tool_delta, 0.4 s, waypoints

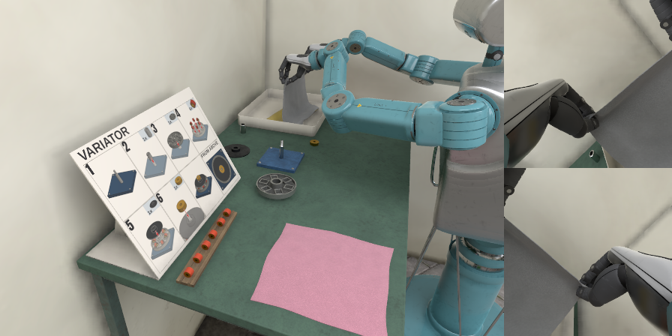R 221 383 1477, -44 86 25, -74 -51 44, 0, tips 16 32 124, 22 45 124, 5 46 125. L 120 382 1303, -44 86 26, 74 51 -44, 0, tips 16 -34 123, 20 -46 124, 4 -44 124. Base. Camera 565, 0 50 86, 100 0 0

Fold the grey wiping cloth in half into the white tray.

R499505526500500500500t501512496i498491496m500495497 L501495526501500500500t501488496i500510496m501501499 B500500500
